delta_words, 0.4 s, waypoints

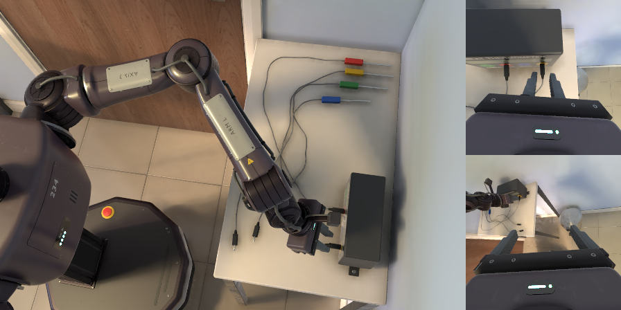R -187 909 -50, 63 73 27, -4 37 -93, 110. L 131 1140 236, 50 85 -15, -29 0 -96, 25. Base. Camera 1220, -7 93 37, 100 7 0

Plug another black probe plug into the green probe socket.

R down 1 tipaway 0 L left 37 up 6 away 11 cw 17 B500500500
